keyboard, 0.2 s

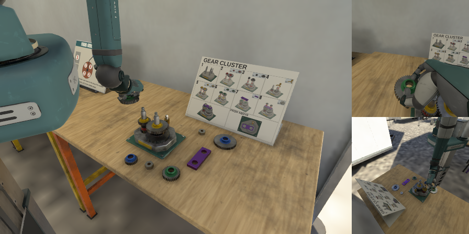R -197 361 726, -38 82 43, 75 0 66, 15, tips 18 26 108, 17 67 108, 6 45 62. Base. Camera 529, -1 53 85, 100 2 0

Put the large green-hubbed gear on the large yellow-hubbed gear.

> d39 r8 s27 e6 x14
